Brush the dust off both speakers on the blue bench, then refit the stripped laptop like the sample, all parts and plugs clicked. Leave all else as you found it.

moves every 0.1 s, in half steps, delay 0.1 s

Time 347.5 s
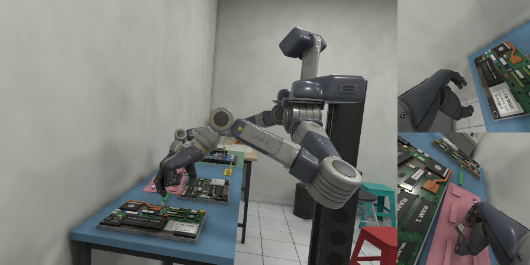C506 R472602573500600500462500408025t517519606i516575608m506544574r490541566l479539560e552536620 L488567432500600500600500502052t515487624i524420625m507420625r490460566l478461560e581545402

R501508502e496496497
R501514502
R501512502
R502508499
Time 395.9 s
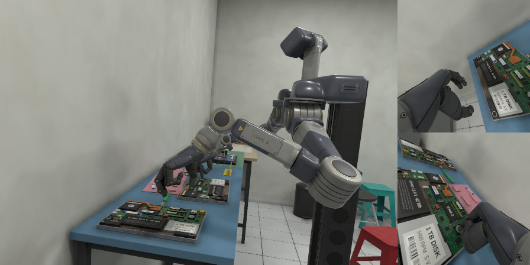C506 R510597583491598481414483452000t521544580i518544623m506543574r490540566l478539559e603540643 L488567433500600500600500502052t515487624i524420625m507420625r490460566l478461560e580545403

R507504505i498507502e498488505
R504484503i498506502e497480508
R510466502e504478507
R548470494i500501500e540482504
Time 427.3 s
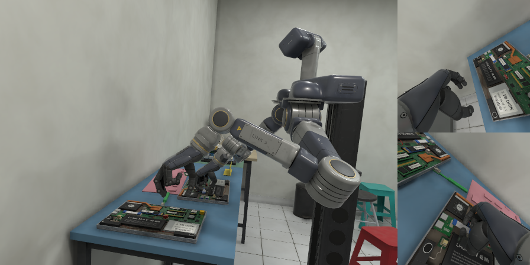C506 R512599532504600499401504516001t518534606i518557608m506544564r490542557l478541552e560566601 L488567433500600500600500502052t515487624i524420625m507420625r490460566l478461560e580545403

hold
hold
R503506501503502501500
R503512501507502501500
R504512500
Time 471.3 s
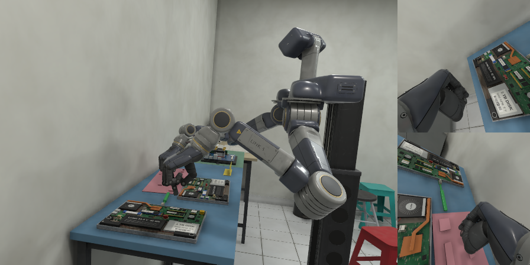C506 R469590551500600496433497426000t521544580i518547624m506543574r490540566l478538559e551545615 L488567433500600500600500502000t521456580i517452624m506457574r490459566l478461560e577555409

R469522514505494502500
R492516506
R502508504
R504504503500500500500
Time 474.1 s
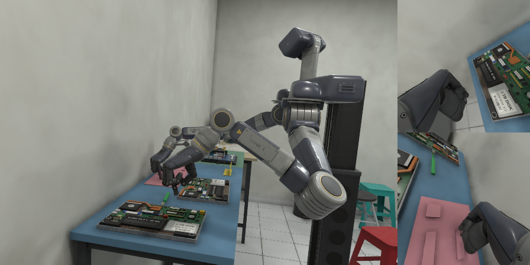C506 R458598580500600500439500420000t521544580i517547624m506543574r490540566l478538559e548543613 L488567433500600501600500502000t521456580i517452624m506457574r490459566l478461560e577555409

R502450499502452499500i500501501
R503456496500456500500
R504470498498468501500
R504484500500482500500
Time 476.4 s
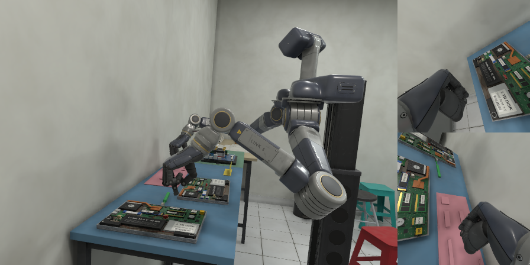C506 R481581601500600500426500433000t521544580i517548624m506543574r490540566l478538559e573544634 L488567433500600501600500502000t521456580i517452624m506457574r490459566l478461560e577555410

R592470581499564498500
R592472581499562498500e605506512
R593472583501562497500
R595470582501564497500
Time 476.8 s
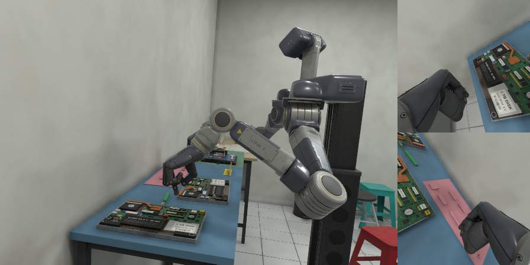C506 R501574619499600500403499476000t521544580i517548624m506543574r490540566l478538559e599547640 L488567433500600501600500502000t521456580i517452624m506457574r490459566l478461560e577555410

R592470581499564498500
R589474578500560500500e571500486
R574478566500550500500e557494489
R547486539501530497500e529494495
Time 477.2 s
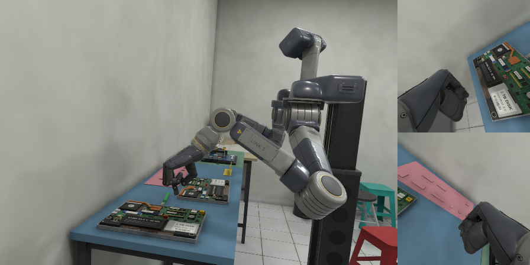C506 R521568637499600500403499523000t521544580i517548624m506543574r490540566l478538559e619548637 L488567433500600501600500502000t521456580i517452624m506457574r490459566l478461560e577555409

R522492518501514497500
R508496507
hold
hold
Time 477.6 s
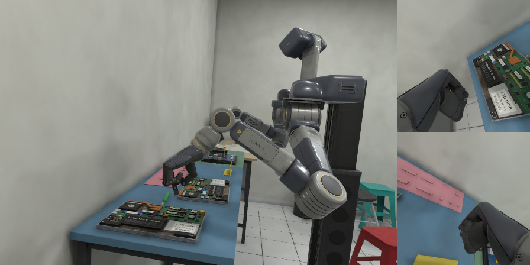C506 R527566643500600500407500537000t521544580i517548624m506543574r490540566l478538559e623548636 L488567433500600500600500502000t521456580i517452624m506457574r490459566l478461560e577555410

hold
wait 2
R499500498 L503500496
hold
hold
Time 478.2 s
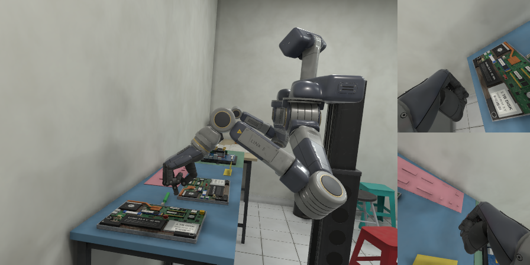C506 R527567643500600500407500537000t521544580i517548624m506543574r490540566l478538559e623548636 L488567433500600500600500502000t521456580i517452624m506457574r490459566l478461560e577555410

hold
Lt500500501i500498501
Lt500500512i499486503m500499508r500501503
Lt498514535i500466504m499490529r500503519l501503510
Lt495541542i501457502m498463546r498480546l500495534
Lt495553529i503459498m498441540r497446551l495465547
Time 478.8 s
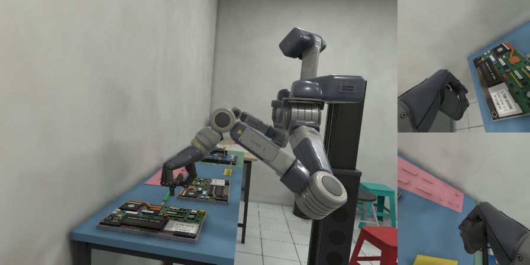C506 R527567643500600500407500537000t521544580i517548624m506543574r490540566l478538559e623548636 L488567433500600500600500502003t520461605i517433629m505453594r490463579l478464566e577555410

Lt497540509i504468495m499455521r498439534l493440533
Lt499521498m500473503r500453509l495443508
Lm500488500r500479498l497467494
Lr500491498l500487494
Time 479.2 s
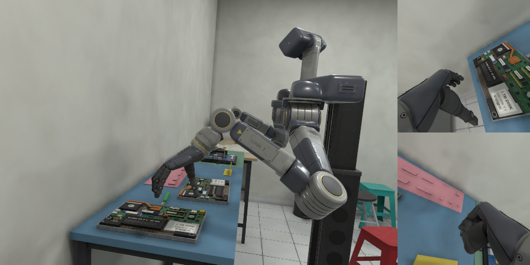C506 R527567643500600500407500537000t521544580i517548624m506543574r490540566l478538559e623548636 L488567433500600500600500502096t515510624i521396625m504399625r488399623l472404606e577555410

Ri500501500 Ll500495497
Rt499501509i499510503m500500505r500500501
Rt498490531i499530505m499504523r500498515l500498507
Rt495465543i501542503m498528544r498512541l500503529
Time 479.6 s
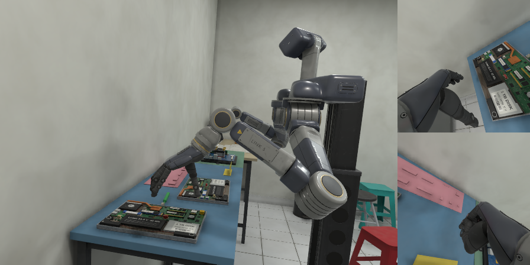C506 R527567643500600500407500537000t521544586i517554626m506543578r490540567l478538560e623548636 L488567433500600500600500502096t515512623i521394624m504393626r488394621l472399604e577555410

Rt495446532i501544497m499551544r497550553l497529547
Rt497457513i503530495m499557525r497566538l492560537
Rt499476499i503517496m500531507r499553513l494558515
Rt499491498m500517500r501521499l499534497
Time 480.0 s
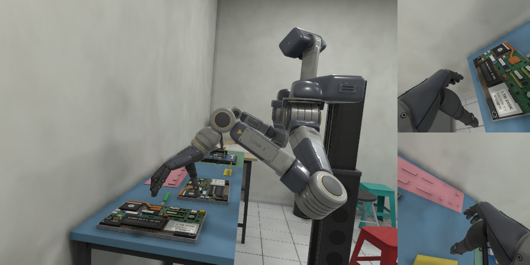C506 R527567643500600500407500537093t516493624i519601626m504600626r487599624l471589609e623548636 L488567433500600500600500502096t515512623i521394624m504393626r488394621l472399604e577555410

Rr501508498l501513494
Rm500505499l501508496
Rt500499500m500502499
hold
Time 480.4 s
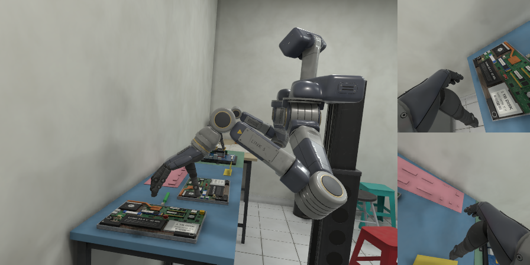C506 R527567643500600500407500537096t515488623i521605624m504606625r488607622l472601604e623548636 L488567433500600500600500502096t515512623i521394624m504393626r488394621l472399604e577555410

hold
hold
hold
hold
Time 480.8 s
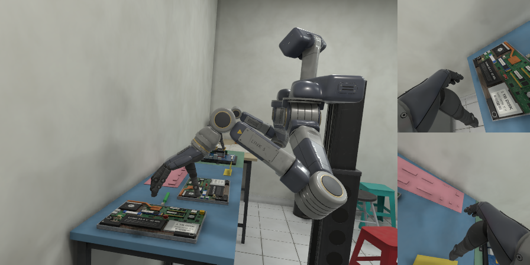C506 R527567643500600500407500537096t515488623i521605624m504606625r488607622l472604603e623548636 L488567433500600500600500502096t515512623i521394624m504393626r488394621l472399604e577555410

hold
hold
hold
hold
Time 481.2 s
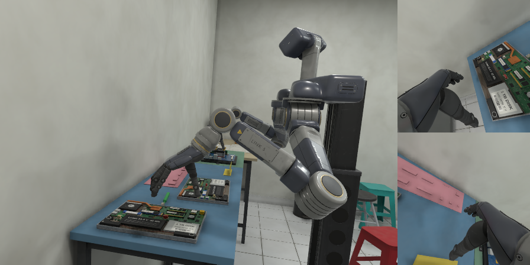C506 R527567643500600500407500537096t515488623i521605624m504606625r488607622l472604603e623548636 L488567433500600500600500502096t515512623i521394624m504393626r488394621l472399604e577555410

done
